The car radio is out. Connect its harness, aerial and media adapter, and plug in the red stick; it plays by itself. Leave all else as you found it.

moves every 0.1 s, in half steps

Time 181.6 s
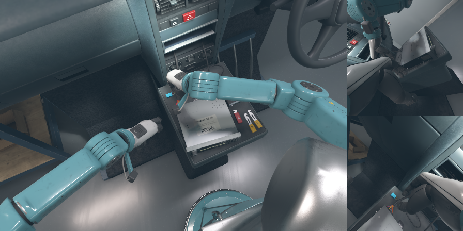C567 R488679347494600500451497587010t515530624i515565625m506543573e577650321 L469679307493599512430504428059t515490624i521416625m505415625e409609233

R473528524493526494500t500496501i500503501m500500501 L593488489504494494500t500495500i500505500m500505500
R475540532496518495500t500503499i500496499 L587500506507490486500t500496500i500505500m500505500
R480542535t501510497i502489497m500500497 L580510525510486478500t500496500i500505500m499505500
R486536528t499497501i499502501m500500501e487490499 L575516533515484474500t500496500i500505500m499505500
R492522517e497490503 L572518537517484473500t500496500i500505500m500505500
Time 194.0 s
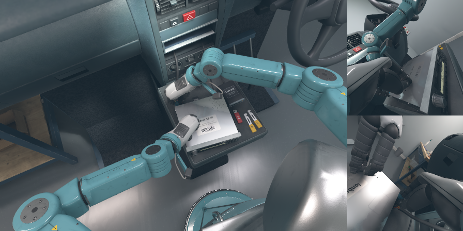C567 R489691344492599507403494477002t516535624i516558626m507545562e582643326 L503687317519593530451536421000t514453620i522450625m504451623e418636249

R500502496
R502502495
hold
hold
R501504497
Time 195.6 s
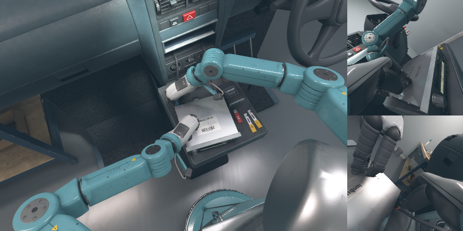C567 R489691344492599507403493477001t515535624i516558626m507545562e583643326 L503687317519593530451536421000t514453620i522450625m504451623e418636249

hold
hold
hold
hold
R503504501
R502504504
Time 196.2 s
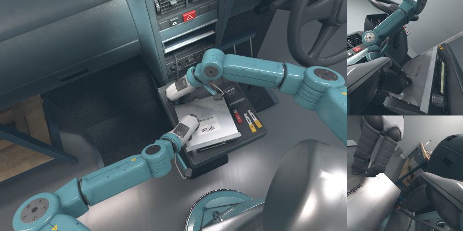C567 R489691344492599507403493477001t514535624i516558626m507545562e583643326 L503687317519593530450536421000t514453620i522450625m504451623e418636249

R500504504
R499502507
R499502507
hold
hold
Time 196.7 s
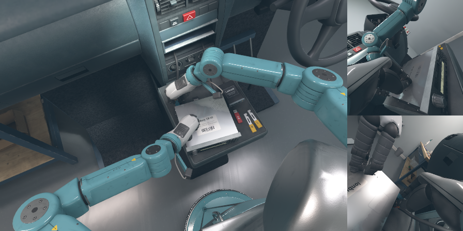C567 R489692345492599506403494477002t516535624i516558626m507545562e582643326 L503687317519593530451536421000t514453620i522450625m504451623e418636249

hold
R500500500
hold
R501500497
R500500496
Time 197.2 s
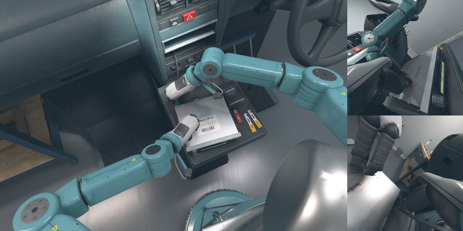C567 R489691344492599506403494477002t516535624i516558626m507545562e582643326 L503687317519593530451536421000t514453620i522450625m504451623e418636249

hold
R501502497t501515495
R501502497
R501500497
R501500497
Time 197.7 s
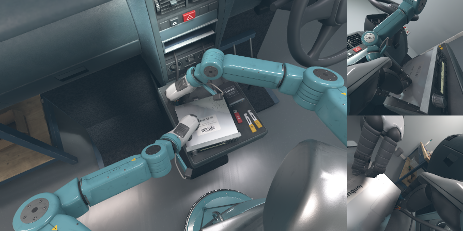C567 R489691343492599506403494477002t516535624i516558626m507545562e583643326 L503687317519593530451536421000t514453620i522450625m504451623e418636249

hold
hold
hold
R499502498
R500502496
R501502493
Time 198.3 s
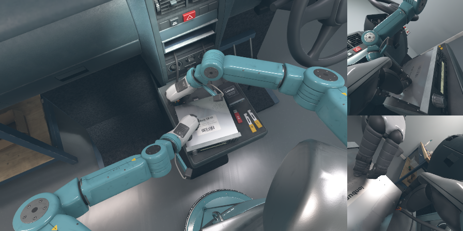C567 R489691342492599506403494477002t516535624i516558626m507545562e583643326 L503687317519593530451536421000t514453620i522450625m504451623e418636249

R504500494
R503500492
R503500492
hold
hold
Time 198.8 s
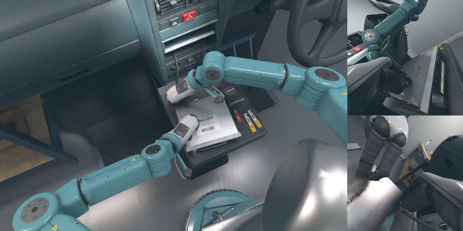C567 R489691341492599507403493477001t513535624i516558626m507545562e585643326 L503687317519593530450536421000t514453620i522451625m504451623e418636249

R502500495
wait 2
R502500499t505514496
R499500503
R499500507
R499500509
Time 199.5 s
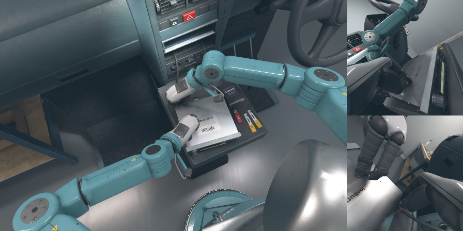C567 R489691342492599506403494477002t515535624i516558626m507545562e584643326 L503687317519593530451536421000t514453620i522450625m504451623e418636249

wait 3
R502500504t501508498i501491497
R501500502500500500500t499500500i500499500
Rt500499500i500501500
Rt500498500i500501500
R500492506t501498500i500502500
R498482510t501497500i500502500
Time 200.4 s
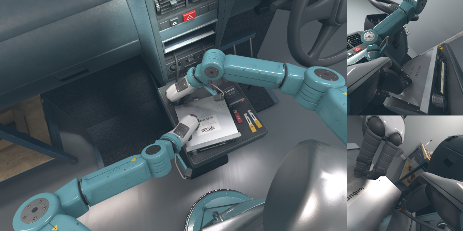C567 R489690343492599506403494477006t516532625i516561626m507545563e584643326 L503687317519593530451536421000t514453620i522450625m504451623e418636249

R498468510t500492500i499509499m500499504
R497458508e498474512
R499452507m500499508e501470513
R500454504i500502500
R499472503
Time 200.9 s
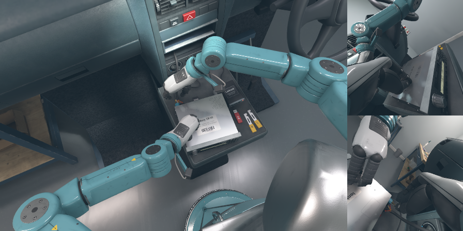C567 R489679344492599506403494477017t515524625i515570625m507543571e583637329 L503687317519593530451536421000t514453620i522450625m504451623e418636249

R499490503m500500502
Rm500500502
Rm500500502
hold
Rt500496501i500505501
Rt499485502i499517502m499500501
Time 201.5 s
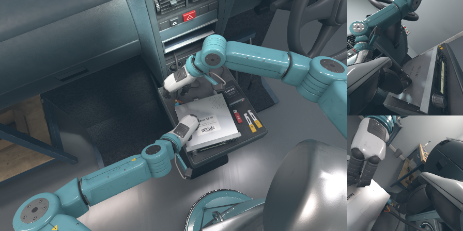C567 R489678344492599506403494477021t515522625i515573626m507543573e583636329 L503687317519593530451536421000t514453620i522450625m504451623e418636249

Rt500473500i500527500
Rt501472498i501526498
Rt501478496i501519496m500501501
hold
hold
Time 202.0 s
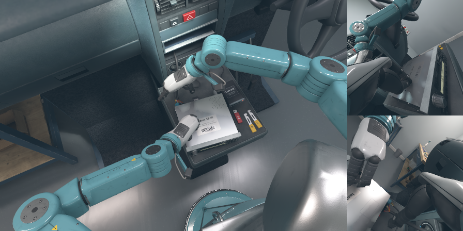C567 R489678344492599506403494477069t516489623i515603625m506544575e583636329 L503687317519593530451536421000t514453620i522450625m504451623e418636249

Rt500498500i500503499
hold
hold
hold
hold
Re495518493
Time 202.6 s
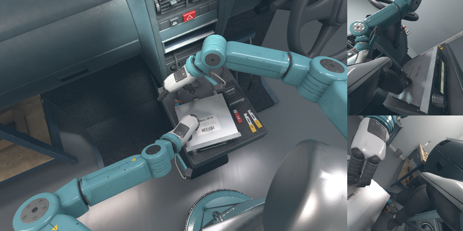C567 R489678344492599506403494477072t516488623i515605624m506544575e583636329 L503687317519593530451536421000t514453620i522450625m504451623e418636249

Re491534484
Re488542481
Re484540478
Re482540477
Re485530480
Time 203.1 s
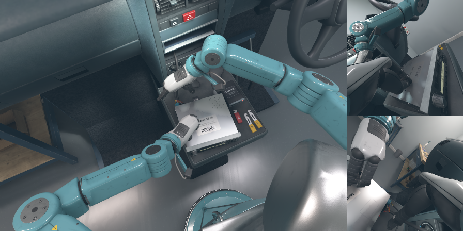C567 R489678344492599506403493477071t516488623i515605624m506544575e580646324 L503687317519593530451536421000t514453620i522451625m504451623e418636249

hold
hold
hold
R521498498504500498500t500505501i500495501
R547494493508500499500t500511501i500489501
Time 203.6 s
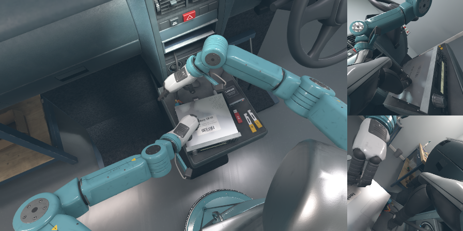C567 R490678344492599507403494477069t516489623i515603625m506544575e580648323 L503687317519593530451536421000t514453620i522450625m504451623e418636249

R571490489510502498500t500511501i500487501
R586488488512502497500t500511499i500491498 L497520499
R595492484514500498500t500510494i500491490 L497508499
R596498481514498498500t499512487i500488482 L498494501499500503500
R595506479515498500500t500511484i501490485 L498478501
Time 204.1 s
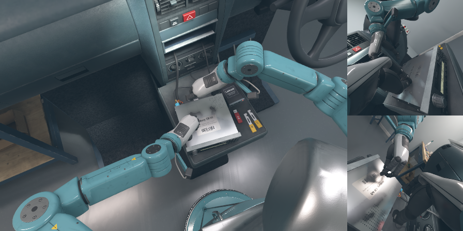C567 R513676340493598520403498477038t516509619i515581616m506544575e604653323 L503687317519594530450535421000t514452620i522451625m504451623e418636249

R595516477515496505500t500509488i501491492 L494464502502500499500
R596524475516494506500t501511494i501490498 L491460504e490464502
R593530474516494506500t501510498i501495500 L489460511499502503500e493456509
R591532474517494508500t501504499i501495500 L499464524497508508500e502450530
R589532473517494508500 L511470537495516515500
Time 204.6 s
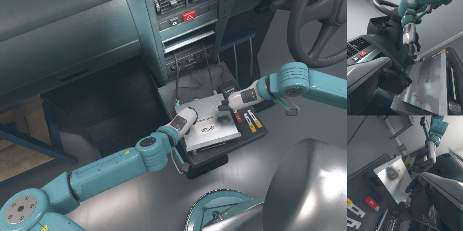C567 R538681334486593535404496472018t517524607i517570608m506544575e634654311 L501677320518594529448534422000t514452620i522451625m504451623e417626252

R574526480514494507500t500499500 L523478549494520522500
R553520486510496504500t500501500 L532486556492524527500
R529512492505498502500t500503500 L538490558490526528500
Rt500501499i500498499m500500499 L540492559492526527500
Rt500502500i499500500 L545498561493528525500
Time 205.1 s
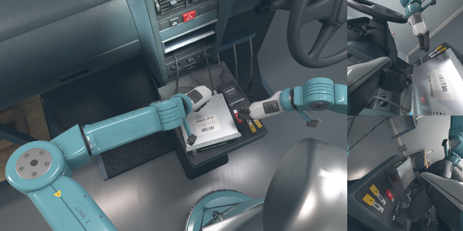C567 R550685330482589542405495469016t517525606i518567608m506544574e649648301 L509673334501598521426514434000t514452620i522451625m504451623e431607273

L553506564493528525500
Ri500501500 L566516568495526519500
L576530566497524512500
L580540562498520505500
L580544555501518502500e587562537
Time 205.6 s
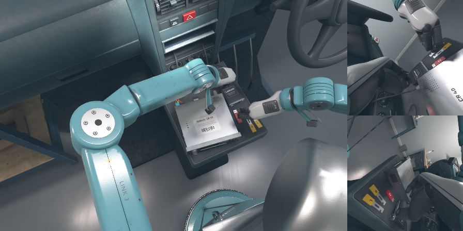C567 R550685331482589542405495469014t517526606i517568608m506544574e649648301 L527679351490598518412500453000t514452620i522451625m504451623e457606290

L567542545502514499500e576564524
L551532533502510499500e556564513
L527520517500506500500
hold
L500502500502500499500
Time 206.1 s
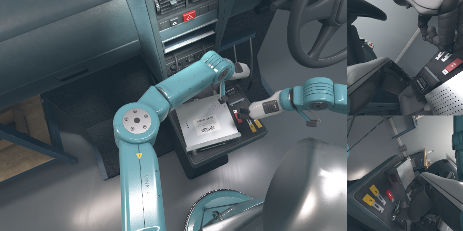C567 R550685331482589542405495469014t517526606i517568608m506544574e649648301 L538685358491598518408499461000t514452620i522451625m504451623e470618293

hold
hold
L498500501
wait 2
R499498498
hold
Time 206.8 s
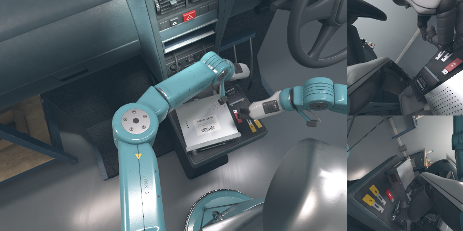C567 R550685330482589542405495469014t517526606i517568608m506544574e649648301 L538685358492598519408500461000t514452620i522451625m504451623e470618293

R500500500
hold
hold
R499512503 L500504500t504486493i497514493m500503498
R498524505 L501510502t502508502i499494500m500490501e502516499
R497530508 L501512502t501532505i499468502m500465503e501522497
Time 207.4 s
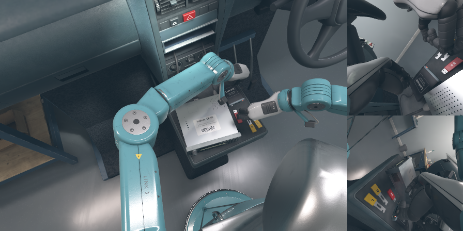C567 R549689331482589542405495469014t517526606i517568608m506544574e648649301 L538687358492598519408500461000t515455621i524447625m504445624e470620293

R497530508500498500500 L500510500t500543505i498459501m500461502e499520498
R496530506 L499510498t500537502i499473500e499516498
R498530505 L500512500i498485498m500487499e499516498
R500530504 L500512500e501518497
R501528502 L500510500e501518497
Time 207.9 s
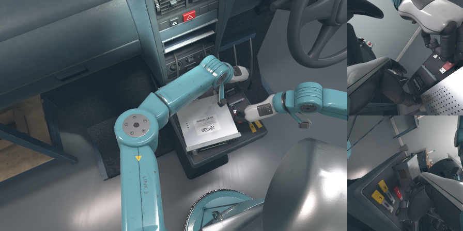C567 R549697333482589541405495468014t517526606i517568608m506544574e647652300 L538689358492598519408500461073t515498625i521410625m504409626e470625293

R500526500 L500510500i500498500e501516497
R499524498 L500512500e501518497
R500514500 L500514500e501518497
L500518500e503520497
L500522500e506528493
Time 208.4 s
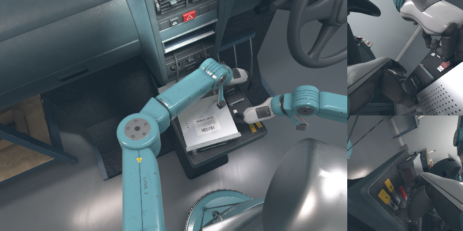C567 R549700333481589541405495468014t517526606i517567608m506544574e647654299 L538693358492598519408500461075t515498624i521408626m504408626e470630292

L500526500e508532492
L500530500e508528492
L500528500
R498500501 L497518499
hold
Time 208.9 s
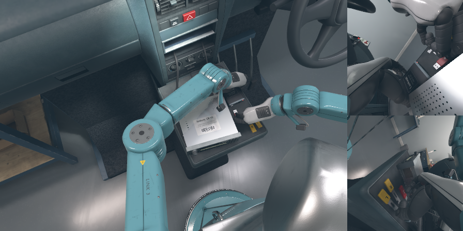C567 R549700333481589542405495468014t517526606i517568608m506544574e647654299 L538699358491598519408500461073t514496625i521408626m504408626e472635290

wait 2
Lt502503500
R497500499 Lt502500500i500502500m500503500
R492500497 Lt501497500i500504500m500505500
R487500495i499500501 Li500504500
R482500494m500500501 Lt501497500i500504500m500505500
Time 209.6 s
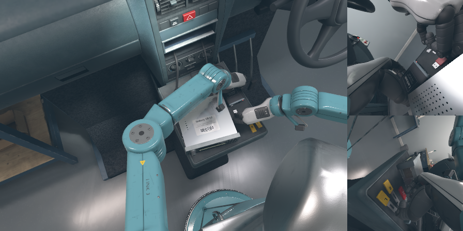C567 R547701332481589542405495468014t517526606i517566608m506544574e646654299 L538699358491598519408499461066t514494625i521412626m504413626e472636290

R480500493 Lt501497500i500504500m500505500
R480500493i499502500 Lt501497500i500504500m500501500
R482500493 L500500500t501502500i500504500m500499500
R487502495i499502499 Lt501494500m500503499
R492502497i499502499 Lt501480499i500511500m500508499
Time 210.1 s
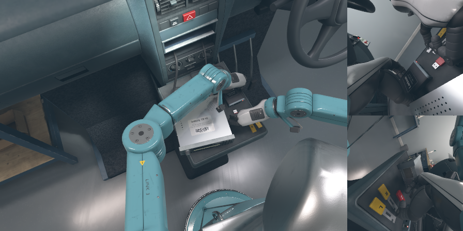C567 R544701331481589541405495468014t517526606i517567608m506544575e643657299 L538699358491598519408500461063t515493625i521415626m504415625e472636290

R495502498i499503500 Lt502468495i499518498m500511498
Lt502466494i499520497m500511498
Ri499502500 Lt502466494i499522497m500513498
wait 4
L501500502
hold
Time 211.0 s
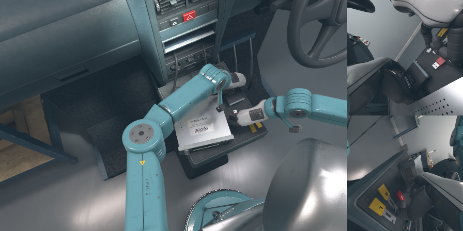C567 R544701331481589541405495468014t517526606i517568608m506544575e642658299 L538699358491598519408500461060t515491625i521416626m504416625e472636290

hold
hold
R497506499
R497512499500502500500
R497516499
R497514499501502497500
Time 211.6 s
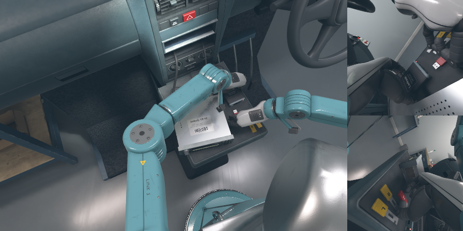C567 R543703331481589541405494469015t517526606i517568608m506544575e642658299 L538699358492598519408500461060t514491625i521416626m504416625e473636290

R497508499
Ri499500500
hold
hold
Rt501505500i501495500
hold
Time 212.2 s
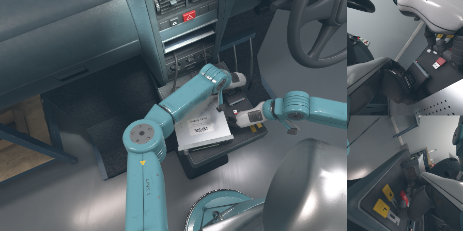C567 R543704331482589542405495469011t517528606i518565608m506544575e642659299 L538699358492598519408500461060t515491625i521416626m504416625e472636290

Ri501495500 Lt501466494i500522497
Ri500495500
R500502500i500495500
Rt500502500i500495500
Rt500499499i500499499
Rt501501499i501498498m500500498
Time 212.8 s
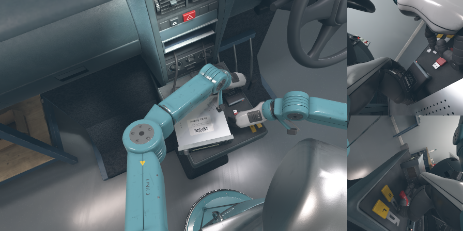C567 R543704331482589542405496469006t517531606i518560608m506544575e642659299 L538699358492598519408500461060t514491625i521416626m504416625e472636290

Rt501504498i501496497m500500497
Rm500500497
Rt500501500i500498500m500500497
Rt500501499i500497499m500500497
Rm500500497
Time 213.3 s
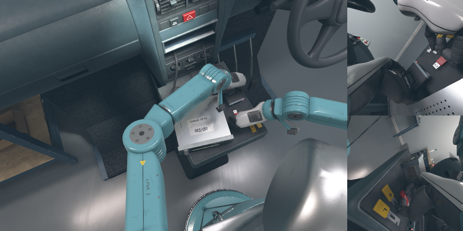C567 R543704331482589542405496469005t517532606i518560608m506544570e642659299 L538699358492598519408500461060t513491625i521416626m504416625e472636290

Rt501502499i501496498m500500497
Rt500500499i500498499m500500497
R500498500m500500497 L502498499
R500492500i500497499 L504498500
R500488506498494501500i500498499 L508500503
R502492514496488500500t500502500i500497499m500500501 L508500503
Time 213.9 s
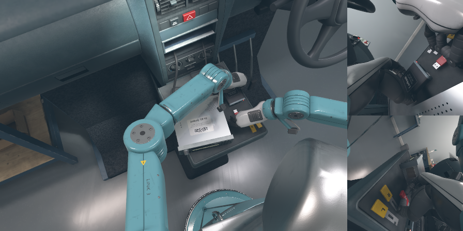C567 R543703331482589541406496467006t517531606i518560607m506544565e642658300 L539699359492598519408500461060t513491625i521416626m504416625e473636290

R504498520495482498500 L505500502
R504500520495480498500
R503498516495486498500 Lt503466494
hold
R501500502498498501500
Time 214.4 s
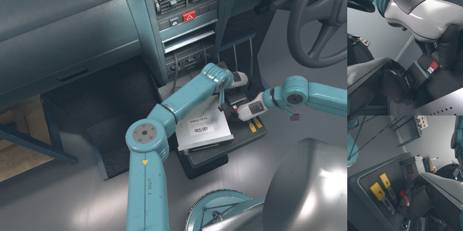C567 R544702335478591535410495456005t518532606i518560608m506544566e640655304 L540699359492598519408500461060t514491625i521416626m504416625e474636291

hold
R500500500500500500500
R498500501
R497500503
R498500505
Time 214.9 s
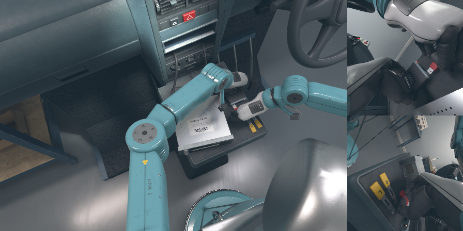C567 R544702335478591535411495456005t518532606i518560608m506544566e640655304 L540699359492598519408500461060t514491625i521416626m504416625e474636291

R498500505
R497498503
R499498503
R499498503
R500500504
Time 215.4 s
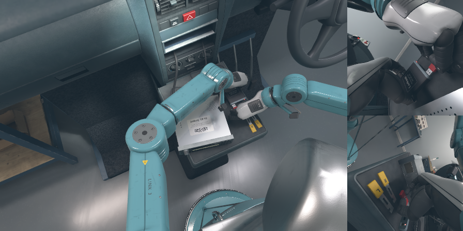C567 R543702336478591535411495456005t518532606i518560608m506544566e639655305 L540699359492598519408500461060t514491625i521416626m504416625e474636291

hold
R497500503
R497500503
Rt500502498i501496498m500501499
Rt500503498i501495498m500501498 Lt505466494
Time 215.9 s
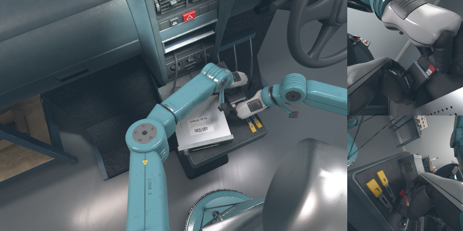C567 R543702337478591535411495456005t518532606i518560608m506544566e639655305 L540699359492598519408500461060t513491625i521416626m504416625e474636291

Rm500501498
Rt499504498i501494498m500500498
hold
R501500497m500500499
R502500495502500499500
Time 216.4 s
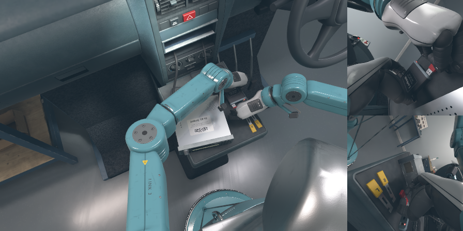C567 R543702336478591535410495456005t518532606i518560608m506545563e639655305 L540699359492598519408500461060t514491625i521416626m504416625e474636291

R502502495501500497500t499503498i501495498
R500502496500500496500t499501499i500497499
Rt499500499m500500501
Rm500499502
Rm500499503
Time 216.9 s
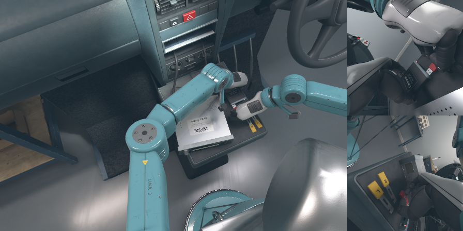C567 R543702336480591535410497456006t517531606i518560608m506544565e639655305 L540699359492598519408500461060t515491625i521416626m504416625e474636291

Rt500501499
R501498497
R503498497
hold
R501500502
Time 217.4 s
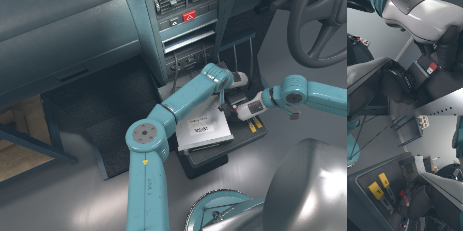C567 R544702335480591535410497456005t517531606i518560608m506544566e639655305 L540699359492598519408500461060t515491625i521416626m504416625e474636291

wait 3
Lt502466493
R502498499
hold
R499500503
R498500505
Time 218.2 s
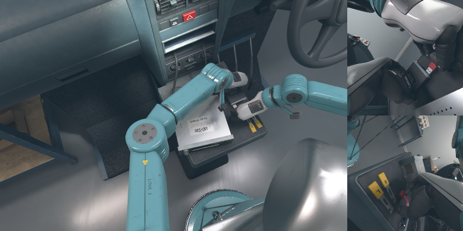C567 R544702336480591535410497456005t517531606i518560608m506544566e639655305 L540699359492598519408500461060t515491625i521416626m504416625e474636291

R498500505
R498500505
R498500505
hold
hold
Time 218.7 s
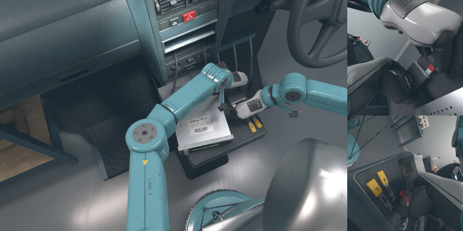C567 R543702337480591535410497456005t518531606i518560608m506544566e639655306 L540699359492598519408500461060t514491624i521416626m504416625e474636291

hold
R497500503503500501500t500502499i501496498 L501500497500498500500t501471495i499519497m501511498
R496500506t499504498i501495497m500501499 L501500497500496500500t501474496i499517498m501510498
R494500507503502501500t499505498i501494497m500501498 L501500497500496500500t502476497i499515498
R494500507503502503500t499505497i501493496m500501498 L501500497500496500500t503478498i500513499m500509499
R494500507505502502500t500506497i502492496m500500498 L503500497500496500500t505479498e498510496
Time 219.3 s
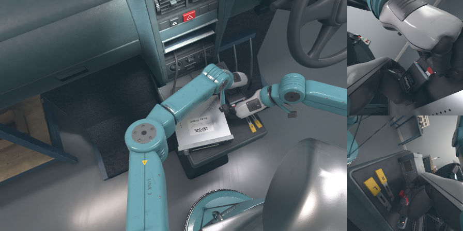C567 R542702338479590537410497456005t518532606i518560608m506545564e638655305 L540699359491598519409500458060t511492624i521417625m504416625e474636291

R495500509t500507496i502491495 L503498497500496500500t506479498i500512499m500508499e498512496
R495500509503502501500 L504500494497494499500t507480498i499511499
R496500510503502503500
R494500511505502502500 L506500493500496500500t508481499
R494498511505502502500 L506500493500494500500t509481499
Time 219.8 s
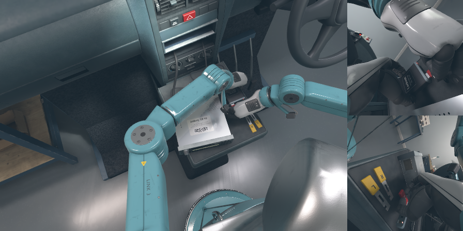C567 R541702339478589540410497457005t520532606i519560607m506545563e638656305 L539699359490598519411500455061t509492624i520417625m504415625e473637290

R496498510 Lt510481499
L504498494500496500500i500510499
hold
hold
L505500496497498499500
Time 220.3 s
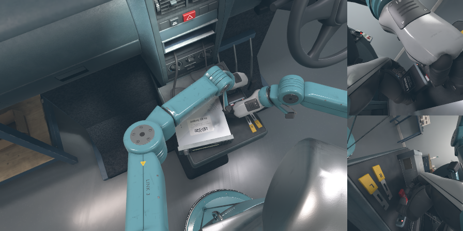C567 R541701339478588541410497457005t520533606i519560607m506545563e638656305 L540699358489598519412500452058t513489624i520417625m504415626e473637290

hold
hold
Lt507480498i500512499m500511498
L504500494500498500500t508469494i500519497m500514497
L504500494500496500500t508468494i500520497m500515497
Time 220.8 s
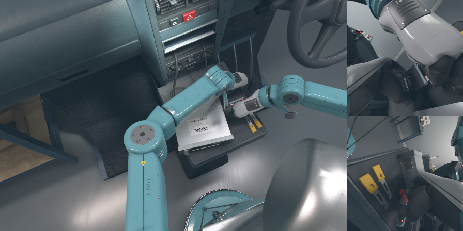C567 R541701339478588541410497457005t520533606i519560607m506545563e638656305 L540699358489598519413499451059t512490624i520418625m503415625e473637290

L507498495499496498500t508466493i500522497m501516497
Rt497507497 L507498495499496498500
L506500493499496498500
hold
hold
Lt511465493
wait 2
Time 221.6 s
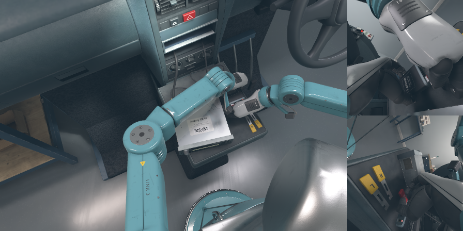C567 R541701339478588541410497457005t519532606i519560607m506545563e638656305 L540699358489598518414500449060t512491624i521418625m504415625e472637290

R497500508 L507500495500496500500
R496500510
R494498511 L508498492497496499500
R494498511
L508500492499498498500t512463492m500516497
